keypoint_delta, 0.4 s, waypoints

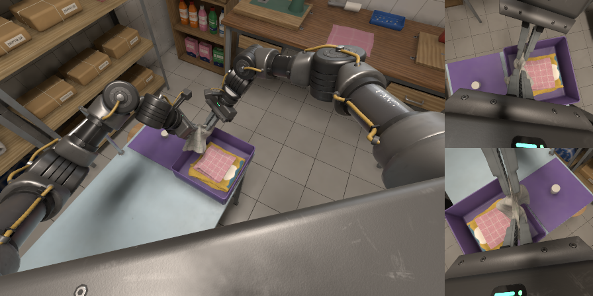R -56 623 456, -54 79 -29, -58 -10 81, 7. L -102 582 421, 36 85 38, 60 10 -80, 3. Base. Head -12 60. Camera 798, 0 87 50, 100 0 0

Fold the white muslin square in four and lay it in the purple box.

R507505508509484454474483498 L500492500510499488504501496 B500500500 E499500
